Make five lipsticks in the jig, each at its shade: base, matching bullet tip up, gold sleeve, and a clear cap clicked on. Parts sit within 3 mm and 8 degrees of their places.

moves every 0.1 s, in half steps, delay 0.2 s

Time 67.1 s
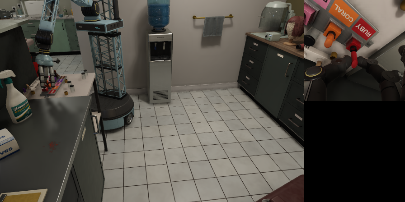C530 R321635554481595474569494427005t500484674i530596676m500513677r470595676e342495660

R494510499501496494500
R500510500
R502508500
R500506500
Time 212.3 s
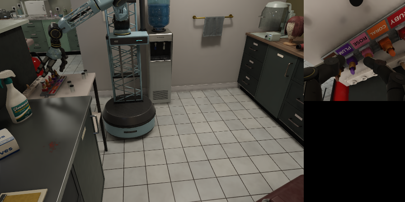C530 R336632585478597508446495416037t500469676i530625657m500529678r470624657e448516624

R563526458500510498500e534524495
R549526468498508498500
R532520479498506498500
R519516490
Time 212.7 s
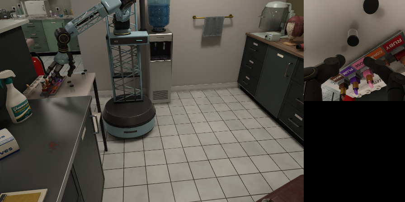C530 R350637577480597510439495421037t500469676i530625657m500529678r470624657e455521623

hold
R500502500
hold
hold
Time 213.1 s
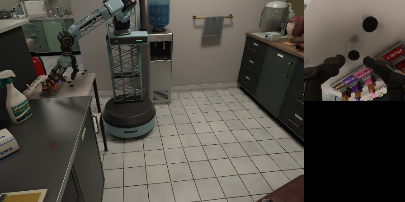C530 R354640574481598510437495422037t500469676i530625657m500529678r470624657e457523622

R498512500
R498526500
R498532500
R500530500t500502500m500498500
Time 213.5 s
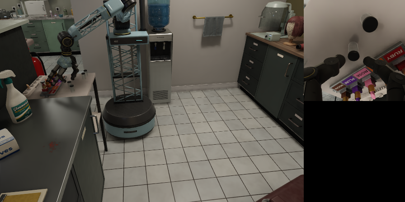C530 R354642574481598509437495422037t500469676i530625657m500529678r470624657e457524622

R500522502t500505500m500495500
R500512502t500505500m500492500
R500504500t500505500m500495500
Rt500505500m500495500
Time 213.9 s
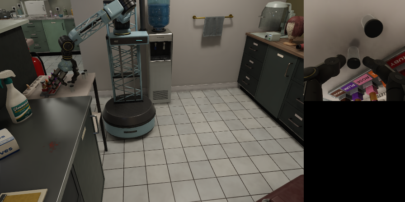C530 R354647574481598510437495422029t500472676i530625657m500525678r470624657e456528621

Rt500505500m500496500
Rt500505498i500499501m500492497r500500501
R500496500t500515494i500494505m500475490r500496503
R498482500t500524489i500493506m500462480r500493506
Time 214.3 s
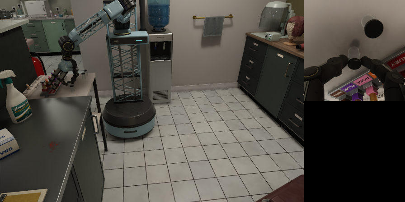C530 R354647574481598509437495422023t500475676i530625657m500522679r470624657e456528620

R496462500t500525489i500493506r500493506
R482436498t500525489i500492506m500463481r500492506e489468511
R463418495t500522491i500492506m500466484r500492506e473462510
R437420490t500518493i500492506m500471487r500492506e452470504
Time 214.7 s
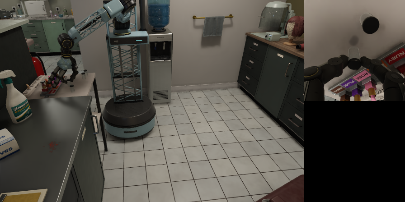C530 R353642574481598509437495422019t500477675i530618663m500520677r470618662e456526621

R417436487t500513495i500492505m500478491r500492505
R400456483i500492505m500479492r500492505
R398472483t500511497i500492505m500482494r500492505
R408490484t500513496i500492505m500480492r500492505
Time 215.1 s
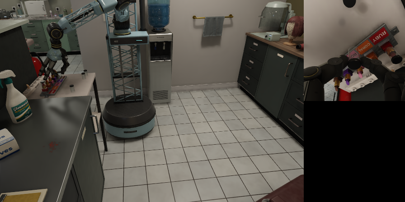C530 R339627571481598509437495422020t500477675i530608670m500520677r470609669e448520622

R425502487t500515495m500476490r500492504e431522488
R451510490t500513496i500496502m500480492r500494503e451514494
R472510497t500511496i500499500m500482493r500496502
R490508499m500483493r500496502
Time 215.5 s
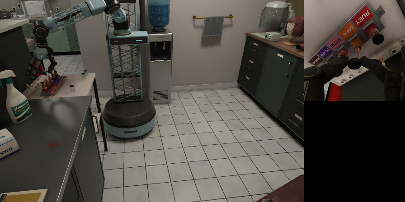C530 R321625568481598510437496422020t500477675i530600675m500520678r470599674e431525619

Ri500499500m500483494
Rt500510497i500497501
Rr500499500
R500500500i500497501
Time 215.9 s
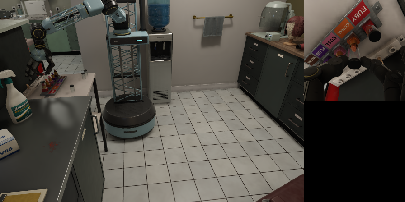C530 R319626568481598509437495422020t500477676i530598675m500521678r470595676e427526619

R498504500
R498512500500500502500
R498518500
R500520498m500484494
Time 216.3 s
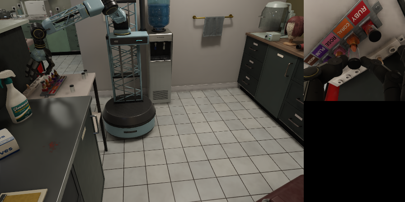C530 R318627568481598509437495422021t500476676i530595676m500520678r470594676e427527619

R500516500
R500512500
R500508500
R500506500
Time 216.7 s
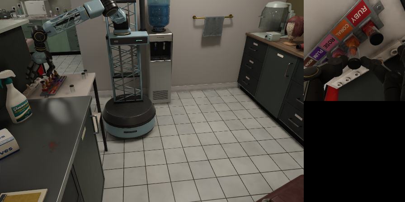C530 R318631568480598509437495422021t500476676i530595676m500521678r470594676e427529618

R500506500
R500508500
R500512500
R500518500
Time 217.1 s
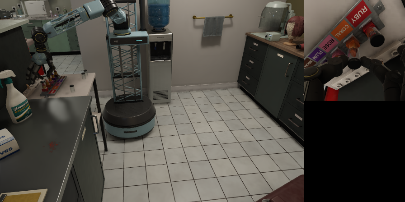C530 R318633568480598509437495422021t500476676i530595676m500521678r470594676e427530617

R502520500
R502518500
R500516500
R500516500
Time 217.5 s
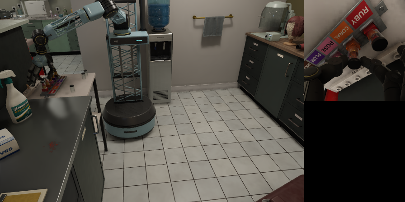C530 R318636568480598510437495422021t500476676i530595676m500521678r470594676e427532616

R500520500t500511496m500483493
R500526500t500514495m500479492
R500532500t500516494m500474489
R500536498t500521492m500467485r500501500
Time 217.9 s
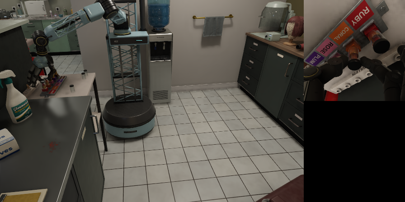C530 R318638568480598509437495422020t500477675i530595676m500520677r470594676e427533616

Rt500525489m500462481
R502518498t500528487m500459478
Rm500459478r500499500
hold
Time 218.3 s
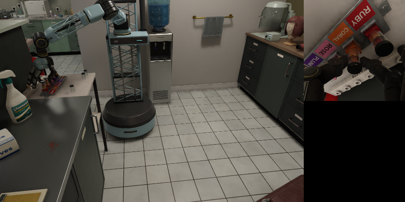C530 R318640568480598509437494422018t500478674i530595676m500519676r470595676e427535616

R504518496
R504524496
R504528496e496506498
R504528496
R502528496
hold
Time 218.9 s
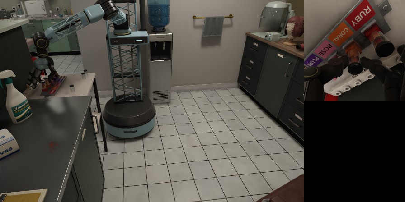C530 R318640568480598509437494422018t500478674i530595676m500519676r470594676e427534616

hold
R504518496t500514495m500477491
R504510496t500499500m500499500
R502506496m500500501
R502502498m500501500
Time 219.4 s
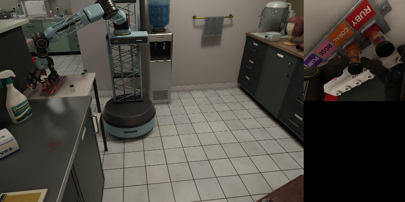C530 R318640568480598509437494422018t500478674i530595676m500520676r470594676e426534616

R502500498t500500499
R502498498t500499500m500500499
R502496500t500495500i500502499m500504499r500502499
R498494502t500491501i500515492m500508500r500515492
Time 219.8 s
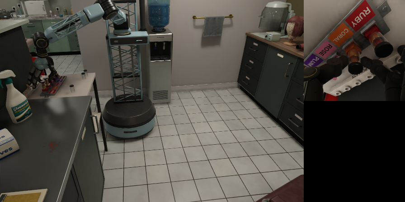C530 R318640568480598509437495422023t500476674i530595676m500522677r470594676e427534616

R498486502t500489502i500520489m500509502r500520489
R500482500t500498502i500527482m500502502r500527482
R502486498t500505501m500495501r500519486
Rt500511500m500490500
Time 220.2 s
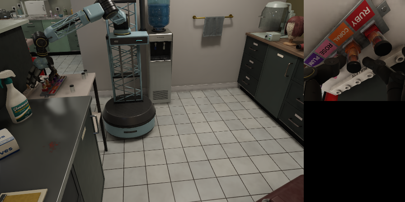C530 R318639568480598509437495422036t500469675i530606671m500528677r470606671e427533616

R502502498t500503499i500504497m500496499r500504497
R502502500t500512496i500497503m500482494r500497503
Rt500521491i500493506m500468485r500493506
Rt500529487m500459478
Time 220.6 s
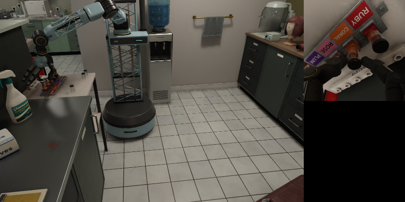C530 R318637568480598509437495422025t500475676i530624657m500523678r470624657e427532616

Ri500492506m500461479r500492506
Ri500492506r500492506
R500506500t500527488i500492506r500492506
R500514500i500492505r500492505
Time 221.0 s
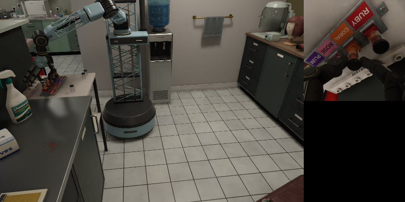C530 R319637568480598509437495422019t500477674i530617663m500519676r470617663e427532616

R500518500i500492505r500492505
R500524500i500493504r500492505
R502530498i500492504r500492505
R502536498
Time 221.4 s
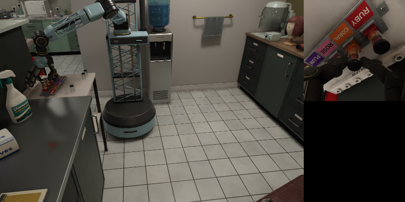C530 R318638568480598509437494422019t500477674i530607670m500520676r470607670e427533616

R502542498t500526489i500494503m500460479r500496502
R500546498i500494503
hold
Rr500498501
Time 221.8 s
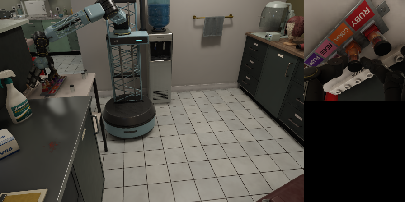C530 R319640568480598509437494422019t500478674i530599674m500520676r470599675e427535616

hold
hold
R500520498t500513495m500479492
R500512498t500499500m500499500r500501499
R500506500m500500501
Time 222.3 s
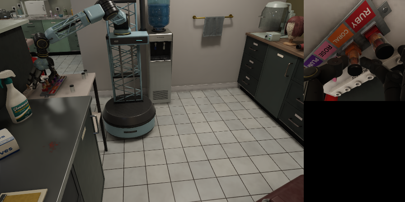C530 R319641568480598509437494422019t500478674i530595676m500520676r470597676e427535615

R502502500m500501500
R502500500t500501500r500501500
R500498500t500499500m500500499
R500496500t500495500i500502499m500504500r500502499
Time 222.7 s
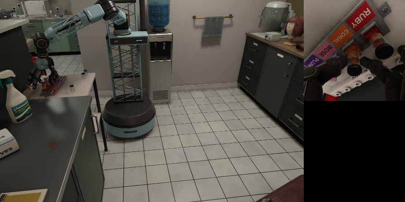C530 R319641568480598509437495422023t500475674i530595676m500522677r470598675e427535616

R500492500t500491501i500515491m500508501r500513492
R500480500t500491501i500522487m500509501r500519488e499482506
R500466500t500495501i500523485m500506501r500519487
R500456500t500498501i500516489m500503501r500514490
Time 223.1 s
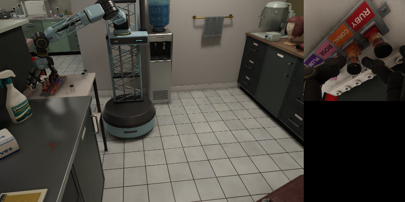C530 R319639568480598509437495422033t500470674i530602673m500527677r470605671e427534616

R506456499i500510492m500500501r500509492
R526466496t500499501m500501501
R551478489t500507499i500500499m500489498r500500499
R577490483t500501500i500501499m500499500r500502499
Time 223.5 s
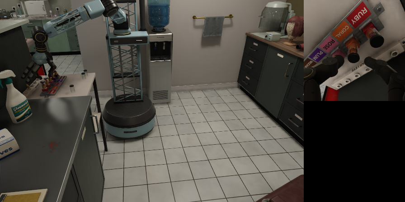C530 R321630567480598509437495422041t500466676i530623658m500531678r470623658e430528618

R595500480t500502500m500497500e569488508
R602510477t500500501m500503501e571490510
R604516477500500498500e573502508
R600524477e582530501
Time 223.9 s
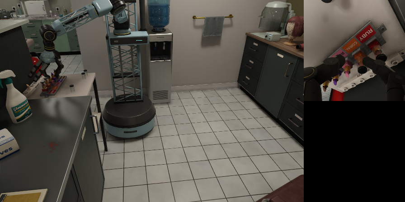C530 R336629564480598509437494422035t500469675i530624657m500527678r470625657e440526619

R595528480e580538501
R581532483e560528503
R559532489e536516503
R534528493
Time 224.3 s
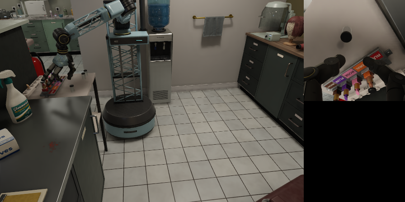C530 R357634559481598509437494422036t500469676i530624657m500528678r470625657e456530620

R518524494
hold
R500504500
hold
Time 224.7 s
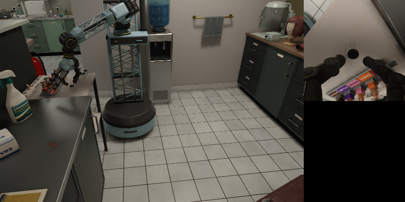C530 R364640558481598509437495422036t500469676i530624657m500528678r470625657e462533620

hold
R500512502
R500524502
R500532502
R500530500t500502500m500498500
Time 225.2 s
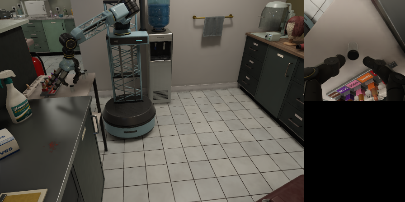C530 R364641558481598509437495422036t500469676i530624657m500528678r470625657e462534620

R500522500t500506500m500495500
R500514500
Rt500506500m500495500
Rt500506500m500495500
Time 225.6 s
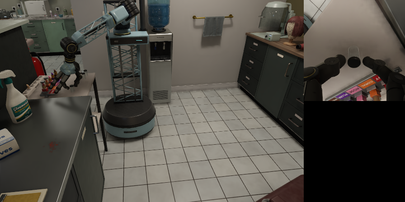C530 R364647558481598509437495422033t500471676i530624657m500527678r470625657e462537619

Rm500495500
Rt500506498i500499501m500492497r500499501
R500498500t500515493i500494505m500476489r500494505
R498486502t500524489i500493506m500464482r500493506
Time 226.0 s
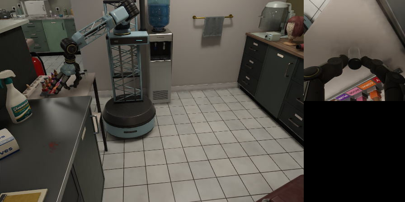C530 R364647558481598509437495422023t500476676i530624657m500523679r470625657e462538618

R492470505t500522490i500492506m500467484r500493506
R473456514t500524490i500492506m500464483r500492506
R452448524t500524489i500492506m500463481r500492506
R433446534t500525489i500492505m500462481r500492506e460460504
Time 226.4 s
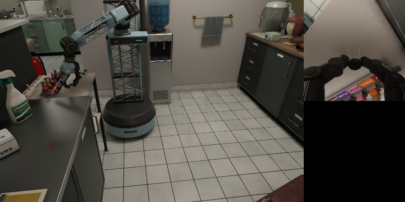C530 R363644558481598509437495422020t500478675i530618662m500521677r470619662e462536619

R427450541i500492505r500492505e454460504
R422456545i500492505r500492505
R420462543502500500500i500492505m500463481r500493504
R418466543t500524489i500492505r500493504
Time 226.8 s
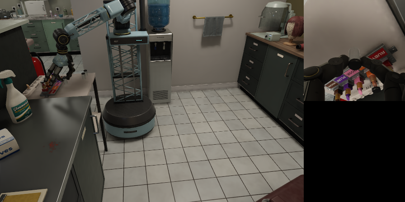C530 R351634565481598509437495422019t500478675i530608669m500521677r470610669e455528620

R416470546
R418476545i500496502r500495503
R421482541e444486501
R433494534e450490500
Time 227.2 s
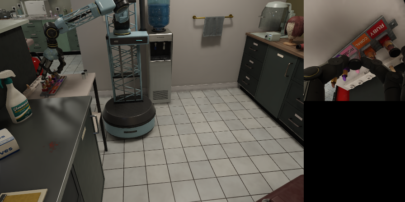C530 R334626574481598509437496422019t500478675i530600674m500521677r470601674e444524620

R448502529t500525489i500498500m500462481r500499500
R470510519
R485512507i500498501
R494508503i500499501r500498501
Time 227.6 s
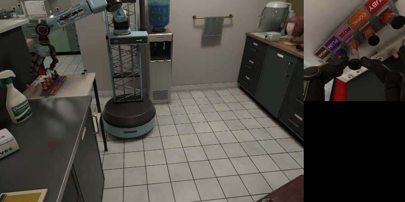C530 R319624582481598510437496422019t500478675i530597676m500521677r470598675e433522620

hold
hold
hold
R500506500
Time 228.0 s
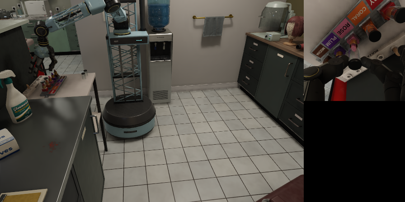C530 R317626583481598510437496422019t500478675i530595676m500521677r470597676e432523620

R500512500
R500518500
R500520500
R500518500
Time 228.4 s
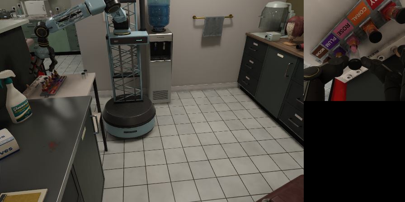C530 R317628583481598510437495422019t500478675i530595677m500521677r470596676e432524619

R500514500498500500500
R500510500
R502506502
R502506500
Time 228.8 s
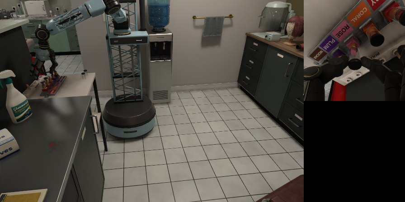C530 R317631583481598509437495422019t500478675i530595677m500521677r470596676e432526619

R500508500
R500512500
R500516500
R500518500
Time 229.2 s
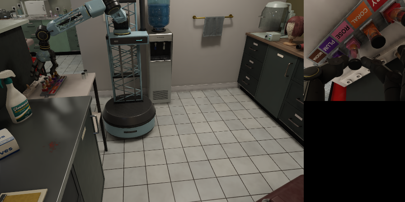C530 R317633583481598509437495422019t500478675i530595677m500521677r470596676e432526618

R500518500
R500518500
R500516500
R500518500
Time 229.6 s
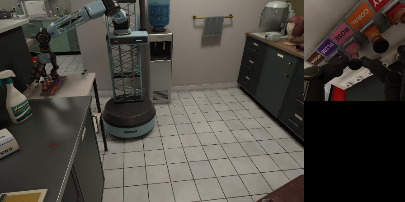C530 R317637583481598509437495422019t500478675i530595677m500521677r470596676e431529617

R500526500
R502532500r500499500
R502536498t500525489m500461480e494514497
R500542498t500526488m500459479e491516495
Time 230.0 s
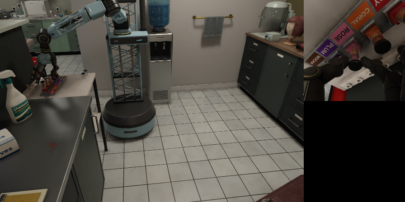C530 R317638583481598509437494422019t500479675i530595677m500521677r470596676e431529617

R500546496t500527488m500458478r500499500e493518495
R500546496
Rm500457478
hold
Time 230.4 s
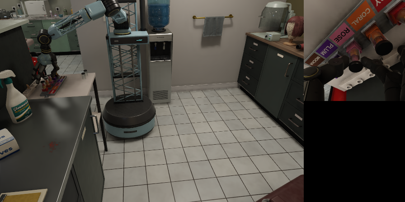C530 R317640583480598508437494422019t500479674i530595677m500521677r470594676e431530617

hold
R500516498t500521492m500467485
R500510498t500507498m500488497
R500506498t500500499m500500501
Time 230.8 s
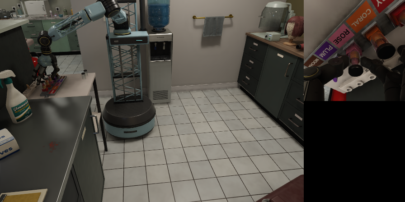C530 R317641583481598509437494422019t500479674i530595677m500521676r470594676e430531617

R500502498t500500499
R500500498t500500499m500501500
R500498498t500500499
R500496500t500498500m500502499
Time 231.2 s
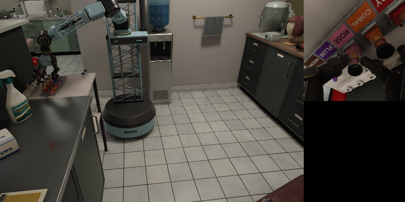C530 R317641583481598509437495422023t500476674i530595677m500522678r470594676e430530617

R500492500t500493501i500510495m500507500r500510495
R500480500t500490502i500517491m500509500r500517491
R502466500t500492502i500517490m500507501r500517491
R504454502i500515490r500516490
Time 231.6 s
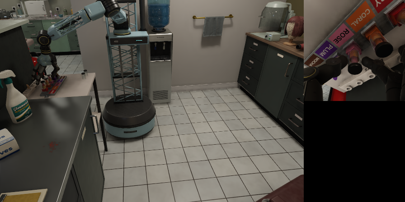C530 R317639583481598509437495422030t500473674i530599675m500527677r470598675e431530617

R509448505t500501501i500516487m500499501r500517487
R528454518t500502500i500512490m500497500r500513490e529464515
R551468532t500510497i500503497m500485496r500504497e550458520
R574484542t500501500i500503497m500498500r500503497e568458524
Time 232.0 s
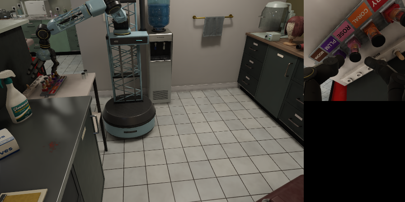C530 R318630584481598508437494422040t500468676i530620661m500531678r470619661e433525619

R587496549r500501499e577462527
R591508552e581468529
R591514554e577472529
R591518552e573476530
